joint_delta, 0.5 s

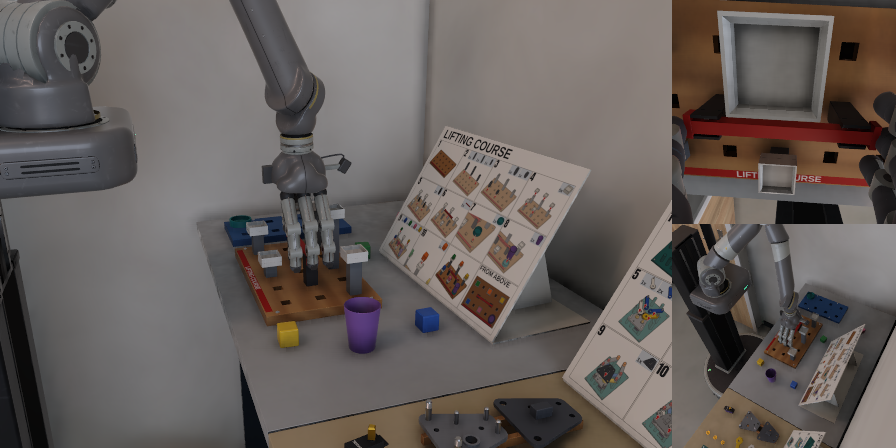R joints -47 44 -38 131 64 34 30, 443 89 884, 2 4 -100, -1 -100 -4, 152, tips 0 -93 176, 30 80 179, 0 85 177, -30 82 179. Torso joints 861. Base. Camera 165 -952 1282, 30 90 -32, 95 -32 -1

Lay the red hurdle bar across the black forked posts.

R501500501500502500498499t500497498i500503500m500503500r500503500 B500500500
